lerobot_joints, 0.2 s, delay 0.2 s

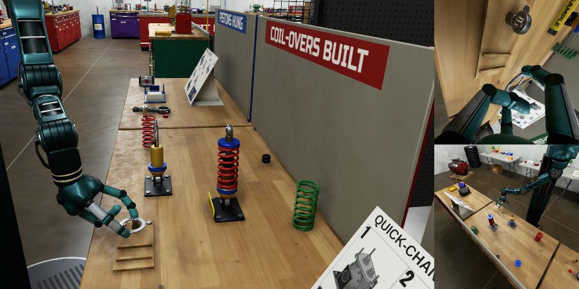R joints 100 40 45 5 -83 -59, 73 -572 80, 53 -47 -71, 52 -47 71, 56, tips 0 30 107, 35 20 155, -34 20 155. Torso joints 753. Base. Camera -209 -1233 566, 60 71 -38, 77 -64 3
{"j1.pos": 100.5, "j2.pos": 40.3, "j3.pos": 44.9, "j4.pos": 4.5, "j5.pos": -82.9, "j6.pos": -59.1, "grip.pos": 38, "thumb_x.pos": 0.0, "thumb_y.pos": 29.8, "thumb_z.pos": 106.7, "index_x.pos": 34.6, "index_y.pos": 19.9, "index_z.pos": 155.1, "middle_x.pos": -34.2, "middle_y.pos": 19.7, "middle_z.pos": 154.9, "t1.pos": 752.9, "forward.pos": 0.0, "left.pos": 0.0, "turn_left.pos": 0.0}

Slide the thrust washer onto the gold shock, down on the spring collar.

{"j1.pos": 100.5, "j2.pos": 40.7, "j3.pos": 43.4, "j4.pos": 4.6, "j5.pos": -81.7, "j6.pos": -59.3, "grip.pos": 28, "thumb_x.pos": 0.0, "thumb_y.pos": 29.6, "thumb_z.pos": 107.1, "index_x.pos": 23.9, "index_y.pos": 13.2, "index_z.pos": 152.9, "middle_x.pos": -23.5, "middle_y.pos": 13.9, "middle_z.pos": 152.4, "t1.pos": 793.7, "forward.pos": 0.1, "left.pos": 0.0, "turn_left.pos": 0.0}
